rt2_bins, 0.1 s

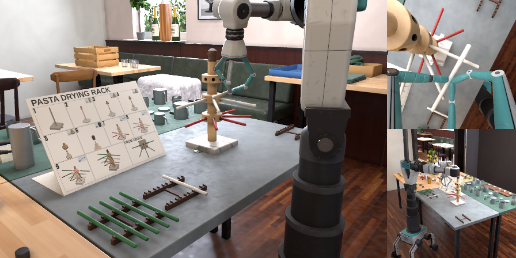R 275 -348 223, 4 -16 -99, -84 53 -12, 5, tips 0 -14 166, 6 3 167, -5 4 167. Base. Camera 81 817 470, 26 -92 -29, -96 -27 -1

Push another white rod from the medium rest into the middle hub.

0 121 108 124 128 123 108 255 128 128 128 128 128 128 128 128 128 128 128 128
